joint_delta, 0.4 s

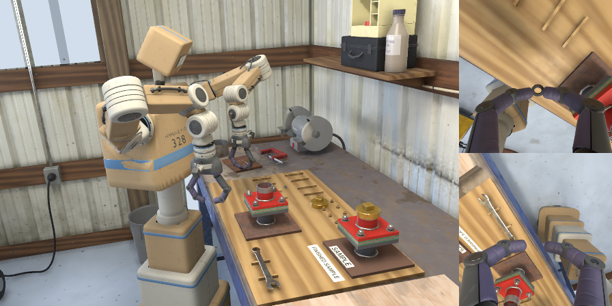R joints 136 47 -121 131 -74 25 -10, 301 -303 242, 0 1 -100, -100 0 0, 24, tips 0 -21 130, 0 20 130. L joints 114 21 -108 140 -67 8 6, 247 174 163, 0 0 -100, 94 -35 0, 12, tips 0 18 131, 0 -11 131. Torso joints 581. Base. Camera 726 -1272 740, -32 89 -32, 94 32 -7

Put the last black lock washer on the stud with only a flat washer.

R500500500501500500500501t500500500i500500500 L500500500500500500501488t500494497i500510494 B502500413
